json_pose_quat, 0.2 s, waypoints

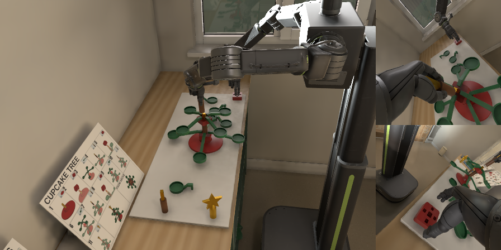R 400 -421 64, -1 0 -100, -8 100 0, 77, tips 13 -5 104, 20 84 105, 6 84 105, -8 34 56, -18 33 50. L 514 6 244, -3 -1 -100, -24 97 0, 17, tips 13 -22 104, 20 -52 105, 5 -52 105, -8 -36 47, -18 -35 43. Base. Camera 249 1221 991, 22 -79 -57, -97 -21 -8
{"right": {"position": [0.400, -0.421, 0.064], "rotation": [0.003, 0.039, -0.999, 0.000], "gripper": 0.077, "thumb": [0.013, -0.005, 0.104], "index": [0.020, 0.084, 0.105], "middle": [0.006, 0.084, 0.105], "ring": [-0.008, 0.034, 0.056], "little": [-0.018, 0.033, 0.050]}, "left": {"position": [0.514, 0.006, 0.244], "rotation": [0.013, 0.123, -0.992, 0.003], "gripper": 0.017, "thumb": [0.013, -0.022, 0.104], "index": [0.020, -0.052, 0.105], "middle": [0.005, -0.052, 0.105], "ring": [-0.008, -0.036, 0.047], "little": [-0.018, -0.035, 0.043]}, "base": [0.000, 0.000, 0.000]}

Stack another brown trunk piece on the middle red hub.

{"right": {"position": [0.400, -0.420, 0.064], "gripper": 0.076, "thumb": [0.012, -0.005, 0.104], "middle": [0.005, 0.084, 0.105], "little": [-0.018, 0.033, 0.049]}, "left": {"position": [0.510, -0.002, 0.244], "rotation": [0.014, 0.122, -0.992, 0.004], "gripper": 0.003, "thumb": [0.014, -0.037, 0.100], "index": [0.018, -0.044, 0.103], "middle": [0.005, -0.044, 0.102], "ring": [-0.008, -0.035, 0.048]}}
